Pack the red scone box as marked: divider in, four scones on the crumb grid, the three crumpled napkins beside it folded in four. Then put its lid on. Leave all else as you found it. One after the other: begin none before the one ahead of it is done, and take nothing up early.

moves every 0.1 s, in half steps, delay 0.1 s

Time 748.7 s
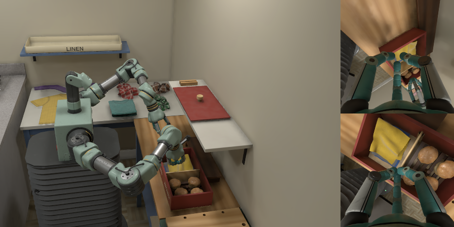C529 R516749585515591539520536409000t500493647i506504647m493504647e469714507 L499743637538591484588469535014t500515647i513493647m487492646e451678711

R491512547489500502500
R492516545490498500500m506497497
R492522543492498500500
R493526539492498500500
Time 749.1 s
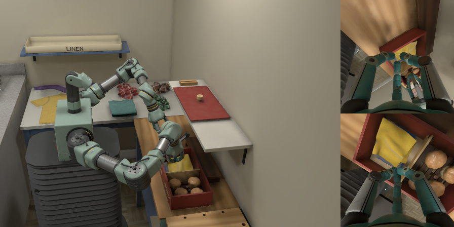C529 R515752592514593534521530407000t500493647i506504647m493504647e474713514 L499743637538591484588469535014t500515647i513493647m487492646e451678711

R494528536492500500500
R495532532492500500500
R496538526494500501500
R497542520496500501500
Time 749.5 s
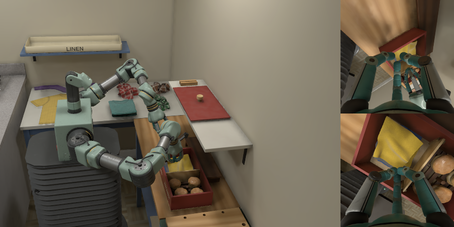C529 R514756598513595530521527406000t500493647i506504647m493504647e477714518 L499743637538591484588469535014t500515647i513493647m487492646e451678711

R497542514498500502500
R498544510498500502500i494497497
R499542506498500502500t500504498
R499542506
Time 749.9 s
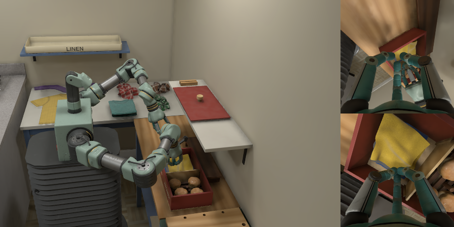C529 R514765600512595527521524405000t500493647i506504647m493504647e480718520 L499743637538591484588469535014t500515647i513493647m487492646e451678711

R499534504
R498528502
R498518502
R498512502
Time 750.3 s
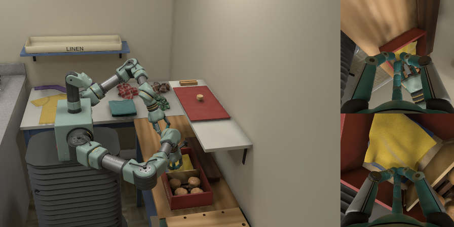C529 R515771601512596527521524405000t500493647i506504647m493504647e480721521 L499743637538591484588469535014t500515647i513493647m487492646e451678711

R500508502
R500508502
R502508500i495497497
R504506501
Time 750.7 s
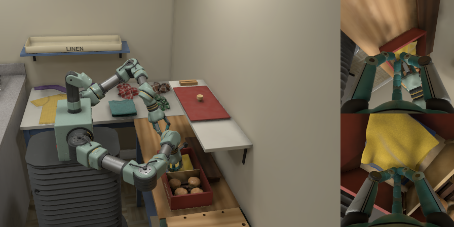C529 R515774601512596527521524405000t500493647i506504647m493504647e480723521 L499743637538591484588469535014t500515647i513493647m487492646e451678711

R510504500
R512502501
R514500501t500507496i490494494m510494495
R514498501t500515491i481489486m519489487
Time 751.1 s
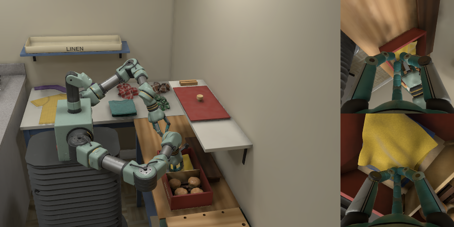C529 R517775601512596527521524405000t500493647i506504647m493504647e480723521 L499743637538591484588469535014t500515647i513493647m487492646e451678711

R514496501t500522485i473484477m527484478
R514494501t500522486
R512490501i474484478
R508486502t500521487
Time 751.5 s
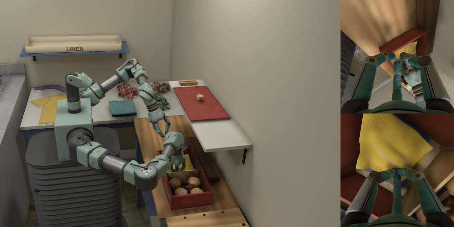C529 R520775601512596527521524405000t500494646i505504646m495503646e481723522 L499743637538591484588469535014t500515647i513493647m487492646e451678711

R506482501
R502480502
R500480502
R498482502
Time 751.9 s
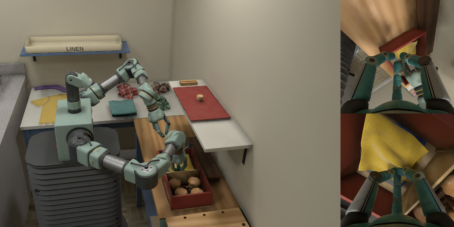C529 R521773601512596527521524405000t500494646i505503646m495503646e481722523 L499743637538591484588469535014t500515647i513493647m487492646e451678711

R498484500
R498486500
R498488502
R498492502
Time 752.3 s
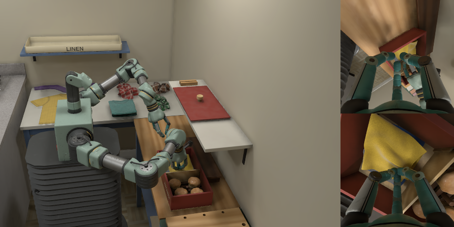C529 R521770601512596527521524405000t500494646i505503646m495503646e481720523 L499743637538591484588469535014t500515647i513493647m487492646e451678711

hold
Rt500516491i480488486m520489486
Rt500508495i488493492m512494492
Rt500502499i496498498m504499498
Rt500502498
R500498502500500498500m504498497
R502498502t500503498m504498497
R503500503501500494500i496497497
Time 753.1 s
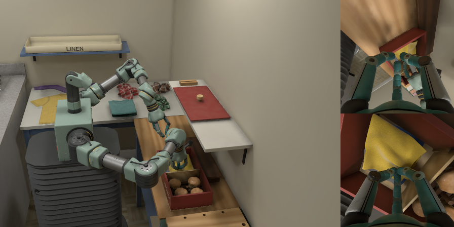C529 R521770601512596527521524405000t500493646i506504647m493504647e481720523 L499743637538591484588469535014t500515647i513493647m487492646e451678711

R505502503501500494500
R505506503502500492500
R507508504t500507497i491495495m509496496
R507510506501500494500t500515492i481489487m518490488
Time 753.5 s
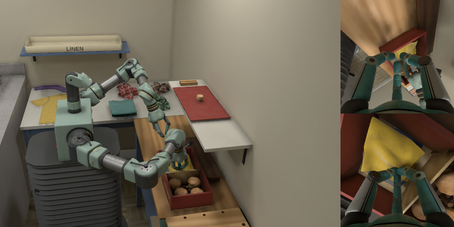C529 R522770601515595528521524405000t500493646i506504647m493504646e481721523 L499743637538591484588469535014t500515647i513493647m487492646e451678711

R505512505t500521486i473484478m526485479
R505512505501502494500
R505510503501502494500t500520487
R505510503501502494500t500520487i474484479m526485479
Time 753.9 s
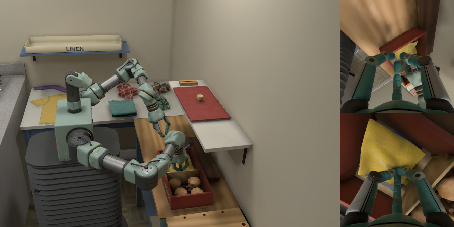C529 R524773602518594528522524406000t500495646i505504646m494503646e481722523 L499743637538591484588469535014t500515647i513493647m487492646e451678711

R503510503501500494500
R507508504501500494500
R509504504501500494500
R509496504
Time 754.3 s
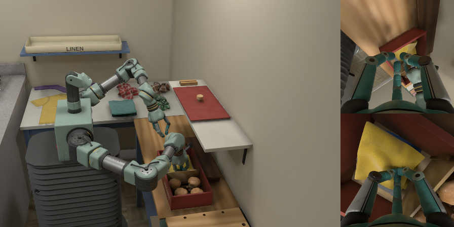C529 R526775602521593529522524406000t500495646i505504646m494503646e481724522 L499743637538591484588469535014t500515647i513493647m487492646e451678711

R505490503499500496500
R502484502
R500482502
R498480502
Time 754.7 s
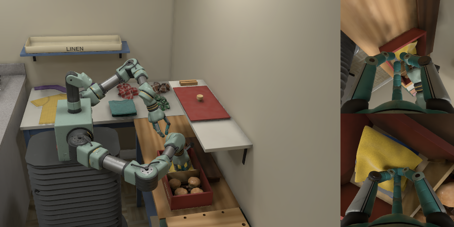C529 R527774602523593529523524406000t500495646i505504646m494503646e481723523 L499743637538591484588469535014t500515647i513493647m487492646e451678711

R496480499502500500500
R496480499
R494482499
R494482501502500500500
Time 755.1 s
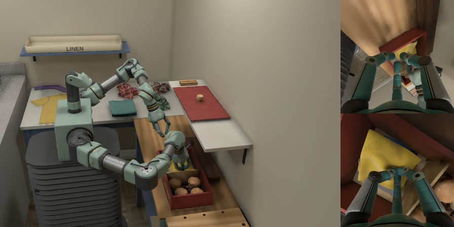C529 R527771602523593530523525406000t500495646i505504646m494503646e481722522 L499743637538591484588469535014t500515647i513493647m487492646e451678711

R494484499
R494480499502500500500
R493476496502500498500t500518489i477486482m523486482
R491470496t500511494i484491490m515491490
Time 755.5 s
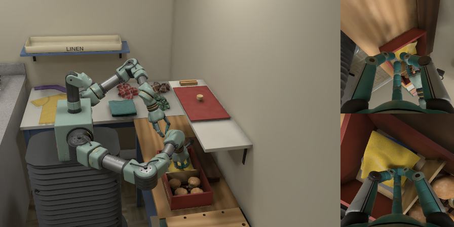C529 R526769602523592531523525406000t500495646i505504646m494503646e480722522 L499743637538591484588469535014t500515647i513493647m487492646e451678711

R487466493504500499500t500505498i493496496m507495496
R486460489504500499500t500502499i496498498m503497498
R485456484506500499500m503497498
R486456478506500499500t500502498i496498497
